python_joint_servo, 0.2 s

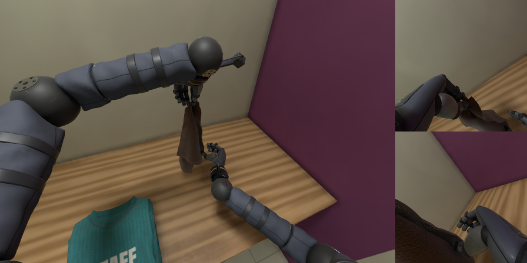R joints 22 20 -53 100 -40 -54 154, 608 -37 183, 74 62 -25, 64 -76 0, 28, tips 15 25 124, 21 69 126, 4 69 125, -13 69 122, -28 71 109. L joints 101 13 -83 89 55 -104 90, 599 20 428, 13 5 -99, -92 -37 -14, 0, tips 18 -40 124, 22 -51 126, 3 -47 126, -13 -47 122, -28 -49 109. Torso joints 783. Base. Head 0 41. Camera 134 0 702, 75 0 -66, 0 -100 0
right.servo_j([0.390, 0.352, -0.924, 1.743, -0.706, -0.945, 2.684])
right.gripper.move(0.028)
right.move_thumb(0.015, 0.025, 0.124)
right.move_index(0.021, 0.069, 0.126)
right.move_middle(0.004, 0.069, 0.125)
right.move_ring(-0.013, 0.069, 0.122)
right.move_little(-0.028, 0.071, 0.109)
left.servo_j([1.768, 0.225, -1.443, 1.557, 0.960, -1.813, 1.568])
left.gripper.move(0.000)
left.move_thumb(0.018, -0.040, 0.124)
left.move_index(0.022, -0.051, 0.126)
left.move_middle(0.003, -0.047, 0.126)
left.move_ring(-0.013, -0.047, 0.122)
left.move_little(-0.028, -0.049, 0.109)
torso.move(0.783)
base.move(0.000, 0.000, 0.000)
head.move(0.000, 0.722)

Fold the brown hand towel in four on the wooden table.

right.servo_j([0.390, 0.351, -0.924, 1.741, -0.707, -0.944, 2.684])
right.move_middle(0.004, 0.068, 0.125)
right.move_ring(-0.013, 0.068, 0.122)
left.servo_j([1.768, 0.225, -1.442, 1.557, 0.961, -1.812, 1.566])
left.move_thumb(0.020, -0.078, 0.102)
left.move_index(0.018, -0.026, 0.113)
left.move_middle(0.006, -0.035, 0.118)
